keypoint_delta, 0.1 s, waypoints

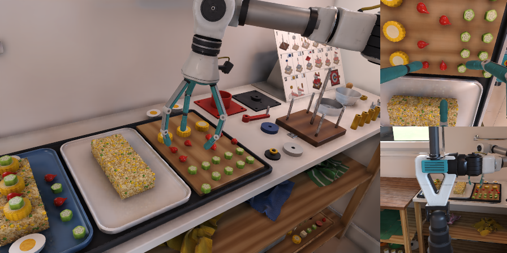R 23 371 573, -11 99 -8, 16 -7 -99, 89, tips 0 -50 200, 44 26 200, -44 26 200. Camera 458, 4 51 86, 100 -9 0

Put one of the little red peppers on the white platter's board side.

R502509501499501485494500510t500508500i493496500m507496500
